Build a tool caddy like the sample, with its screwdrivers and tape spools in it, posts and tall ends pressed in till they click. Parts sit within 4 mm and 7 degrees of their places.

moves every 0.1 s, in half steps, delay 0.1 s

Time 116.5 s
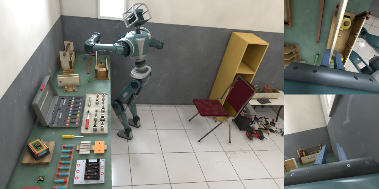C533 R444702878403479510510500599031e572715862 L401728771500600500599500516014e398673696

L498514500500498500500
L500516500
L500514500
L500512500
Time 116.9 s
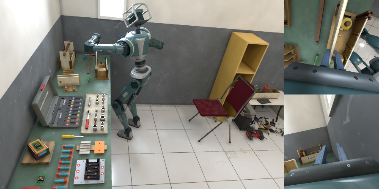C533 R444702878403479510510500599031e572715862 L401731771500600500598500517014e398675696

L500518500
L500534500
L500552500
L500562500
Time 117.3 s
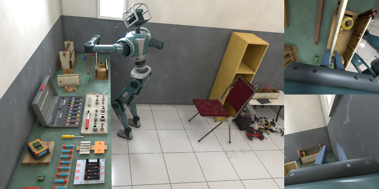C533 R444702878403479510510500599031e572715862 L401738771500600500599500517014e398678696

L500564500
L500562500e500526502
L500560500e500522502
L500544500e501516504
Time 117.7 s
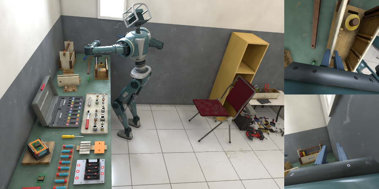C533 R444702878403479510510500599031e572715862 L401752771500600500598500517014e398684697

L500526500e500510502
L500510500
hold
hold
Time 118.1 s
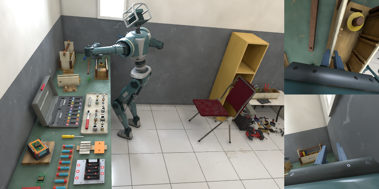C533 R444702878403479510510500599031e572714862 L401755771500600500599500517014e398685697

L502502500500500500510
L500502500500500500508
L500500500
hold
hold
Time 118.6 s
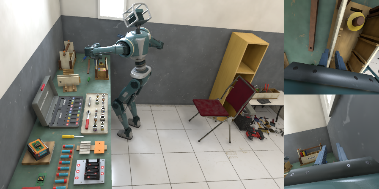C533 R444702878403479510510500599031e572714862 L401755771500600500599500517022e398686697

L500500500
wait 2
L500484500
L500464500
L500442500
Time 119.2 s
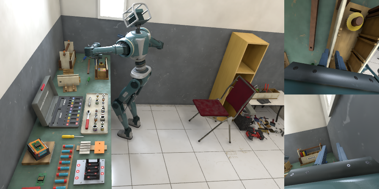C533 R444702878403479510510500599031e572714862 L401752771500600500599500517022e398684697

L497434496500502500497
L485446486500516500500
L471466477500530500500
L462482468500536498500
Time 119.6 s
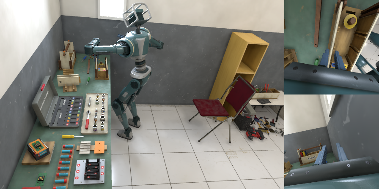C533 R444702878403479510510500599031e572714862 L398741768500600500600500506019e398679693

L457490463500538498500
L449494456500538500500
L444494451500538502500e513490461
L439496446500538500500
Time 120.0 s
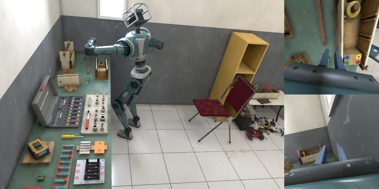C533 R444702878403479510510500599031e572714862 L388739760500600501598500479019e401678685

L435498445500538500500
L433500441500538500500
L430502439498540500500
L430504439498540500500
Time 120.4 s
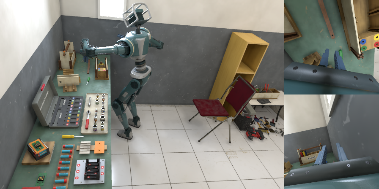C533 R444702878403479510510500599031e572714862 L374739747500600501588500453019e404678679

L430504439500538500500
L430504439500538502500
L431506441500538502500e503498493
L435510445500540500500e498494500
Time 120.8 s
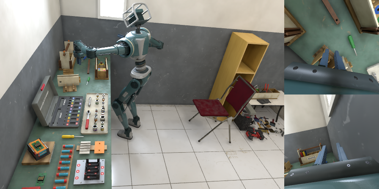C533 R444702878403479510510500599031e572714862 L359740735500600501572501431019e406679676

L438510448500540500500e499502504
L445510453500540502500e497506505
L449512456498538502500
L456514461498538500500
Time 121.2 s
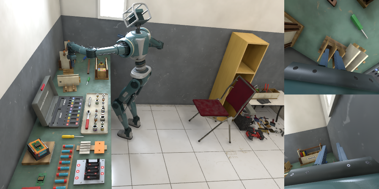C533 R444702878403479510510500599031e572714862 L347742724500600501550501414019e405679677

L464516468500536500500
L473516476500528500500
L483516485500518502500
L491512494500510502500
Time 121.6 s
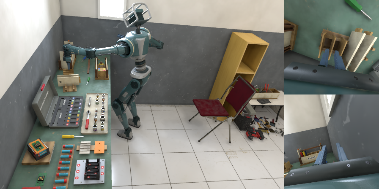C533 R444702878403479510510500599031e572714862 L341746719500600501532501405019e404681679

hold
hold
hold
L500508500
L500520498
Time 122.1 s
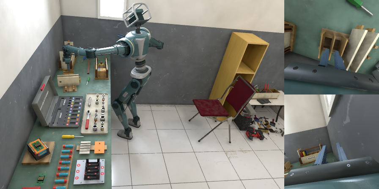C533 R444702878403479510510500599031e572714862 L341747719499600501530501405019e404681679

L498532498
L498536500
L500532502
L500524500
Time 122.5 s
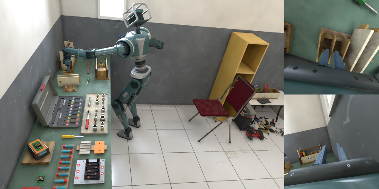C533 R444702878403479510510500599031e572714862 L340753719499600501530501405019e404684680

L502514500
hold
hold
L500500500500500500482
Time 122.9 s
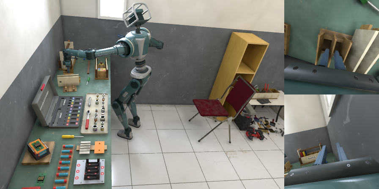C533 R444702878403479510510500599031e572714862 L341755719499600501530501405019e404685680

hold
hold
hold
hold
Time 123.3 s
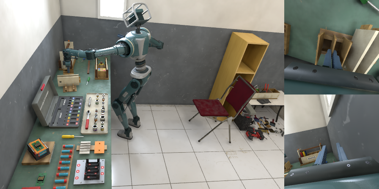C533 R444702878403479510510500599031e572714862 L341755719499600501530501405005e404685680

hold
L498482500
L500462500
L507438503500502500500e502470489
L520428509
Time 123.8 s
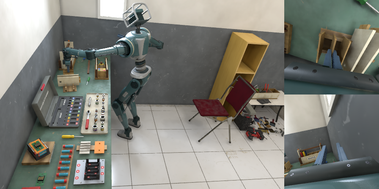C533 R444702878403479510510500599031e572714862 L341750719499600501530501405005e404682679

L549432524500504500500
L576444537500504500500
L593454544500504498500
L598460549500504498500
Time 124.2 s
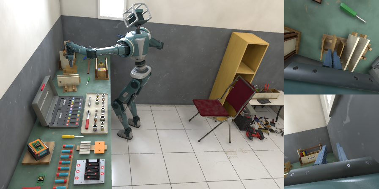C533 R444702878403479510510500599031e572715862 L352737724498600501527501404005e409677672

L600466549500506498500
L600470549
L603472551502504498500e505486495
L603474551e502486498
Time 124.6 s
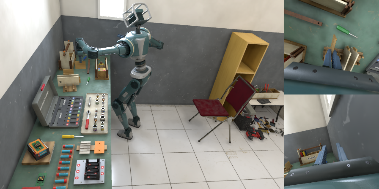C533 R444702878403479510510500599031e572715862 L373730735499600500524501403005e411675669

L603476551500504500500e495488507
L603480551500504498500e489488516
L603482551500504498500
L603484553500506498500
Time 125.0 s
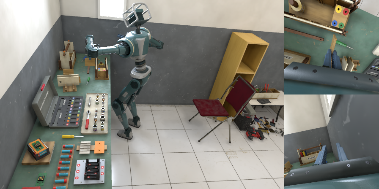C533 R444702878403479510510500599031e572715862 L394725745499600500521501402005e409672672

L603490551502506500500
L596500546502506498500
L565516533
L531528517500502498500
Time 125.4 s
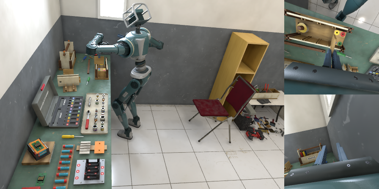C533 R444702878403479510510500599031e572715862 L415724755499600501517501401005e404671681

L509522504
hold
hold
hold
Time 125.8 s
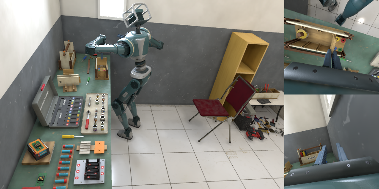C533 R444702878403479510510500599031e572715862 L417727756500600501517501401005e403673682

L498508500
L498516498
L500518498
L500514500
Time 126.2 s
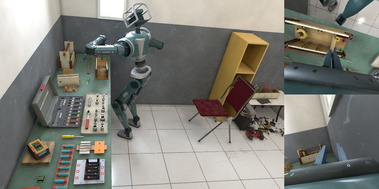C533 R444702878403479510510500599031e572715862 L417730756500600501517500401005e403674681

L500514500
L500518500
L500534500
L500550500e498514500
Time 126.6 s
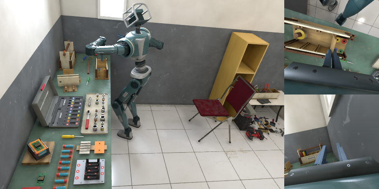C533 R444702878403479510510500599031e572715862 L417734756500600501517501401005e403676681

L500558500
L500558500
L500560500
L500556500
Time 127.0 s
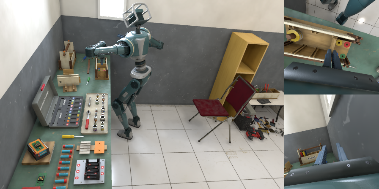C533 R444702878403479510510500599031e572715862 L417747756500600501517500401005e403681682

L500542500
L500524500
L500510500
hold
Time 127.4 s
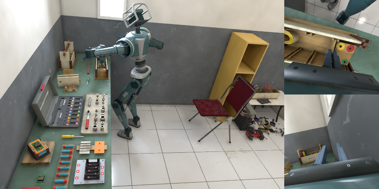C533 R444702878403479510510500599031e572715862 L417753756500600501517501401005e403684683

hold
hold
L500500500500500500510
hold
hold
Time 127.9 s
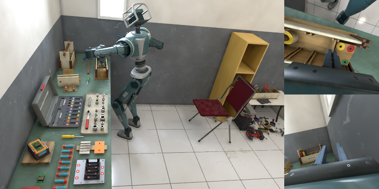C533 R444702878403479510510500599031e572715862 L417753756500600501517501401015e403684683

hold
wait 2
L500482500
L500464500
L489448494
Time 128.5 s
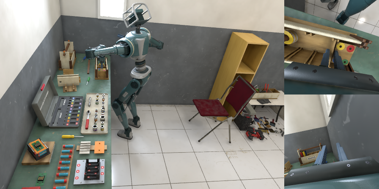C533 R444702878403479510510500599031e572715862 L417750756500600501517501401015e403682682

L475444484500498500503
L447456465500496500500
L422476449500494500500
L408492441
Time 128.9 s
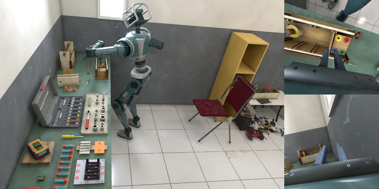C533 R444702878403479510510500599031e572714862 L409741751500600501519501402018e407678674

L408498439500496500500
L408500441500496500500e524494465
L408502441500496500500e520494474
L406504440498496502500e513496483
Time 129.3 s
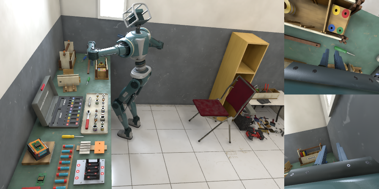C533 R444702878403479510510500599031e572714862 L389740739500600501522501402018e413678666

L408506439498496502500
L408506441500496500500
L408510441500496500500
L408512441498496500500
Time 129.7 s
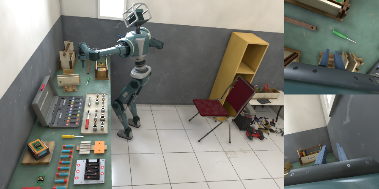C533 R444702878403479510510500599031e572714862 L370741726500600501525501403018e414678665

L408514441498496502500
L411518443500494502500
L417522446500494502500
L438524460
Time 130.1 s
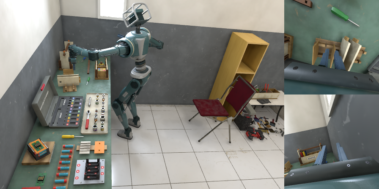C533 R444702878403479510510500599031e572714862 L351745713500600501529501404018e411680669

L462524478498498502500e487502519
L482514493
L493504497
L500500500500500500500
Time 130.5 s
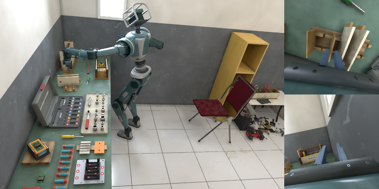C533 R444702878403479510510500599031e572714862 L344748709499600501530501405018e409680672

hold
L500502502
L500510500
L500520498
L498530498
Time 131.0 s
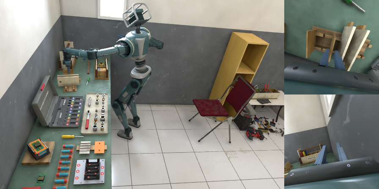C533 R444702878403479510510500599031e572714862 L344750709499600501530501405018e409681672

L498536500
L500534502
L500526500
L500514500
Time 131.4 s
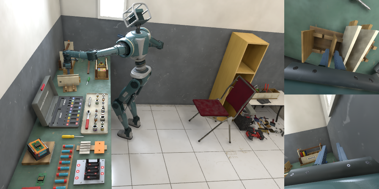C533 R444702878403479510510500599031e572714862 L344756709499600501530501405018e408684673

L500504500
hold
L500500500500500500482
hold
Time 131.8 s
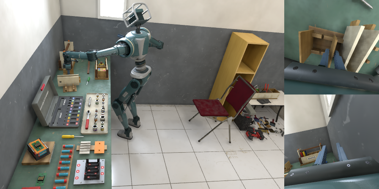C533 R444702878403479510510500599031e572714862 L344758709499600501530501405017e408684673

L500500500
hold
hold
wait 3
L500484500
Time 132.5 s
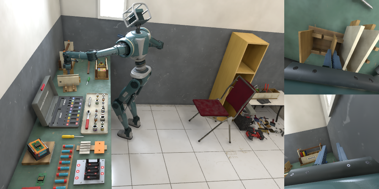C533 R444702878403479510510500599031e572714862 L344758709499600501530501405005e408684673

L500464500
L500442500
L505428503
L519418517
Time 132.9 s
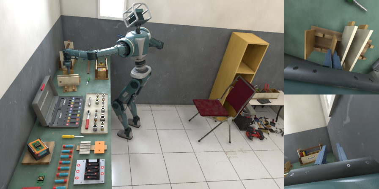C533 R444702878403479510510500599031e572714862 L344747709499600501530501405005e409681671

Re500502500 L537418534500502500500e511468484
L554430549500504500500e510472486
L566442561500506498500e510482488
L573456566e507486493
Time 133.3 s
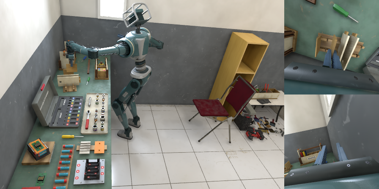C533 R444702878403479510510500599031e572714862 L354732718499600501527501404005e411675668

L576466570500504498500
L576474572
L578478573502504500500
L578482571502504500500
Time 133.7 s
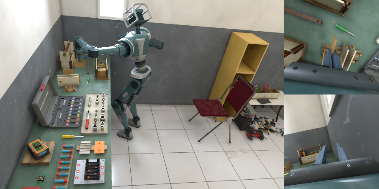C533 R444702878403479510510500599031e572715862 L370726733499600500525501403005e411673669

L578484571
L578490573500504498500e478486534
L580492573e476482539
L580496573500504498500
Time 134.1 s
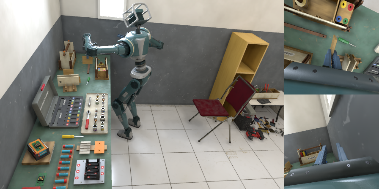C533 R444702878403479510510500599031e572714862 L387723748499600500522500403005e407671675

L580498573502504500500
L580502573502504500500
L578506571500504500500
L576512570500506498500
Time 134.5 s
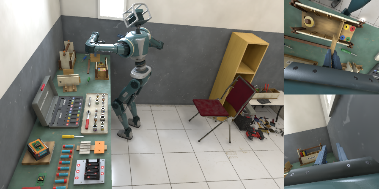C533 R444702878403479510510500599031e572715862 L404724763499600500520500402005e401670688

L569520565502506498500e477498577
L546528543502504500500
L522530518
L505522503
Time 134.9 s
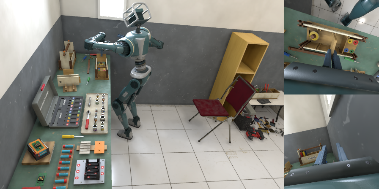C533 R444702878403479510510500599031e572714862 L414729773500600501517501401005e397671699

hold
hold
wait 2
L500506500
L500514500500500498500
